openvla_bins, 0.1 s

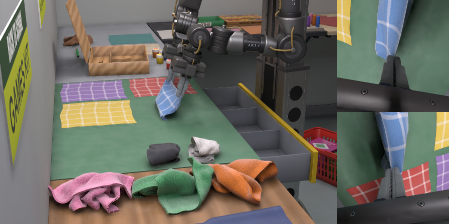R 10 -130 1972, -28 92 28, -94 -21 -26, 2. L 41 -64 1790, -28 92 28, 94 21 26, 2. Base. Camera 1437, -1 -94 -34

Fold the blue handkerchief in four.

134 132 130 129 127 130 0 133 132 130 128 127 131 0 128 128 128
